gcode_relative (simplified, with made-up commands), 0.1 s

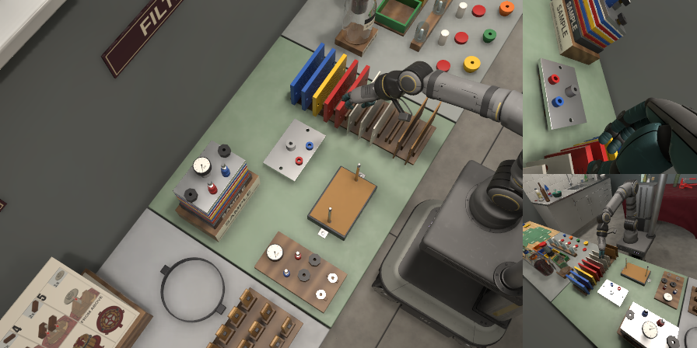R 492 10 969, 17 -17 -97, 86 51 6, 19, tips 13 24 105, 18 56 105, 3 55 105. Base. Camera 220 682 2215, 28 -28 -92, -83 -56 -8

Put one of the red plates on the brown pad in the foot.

G91 G1 X13.9 Y-12.0 Z-3.6 A4.8 B-0.1 C-5.2 S19.5
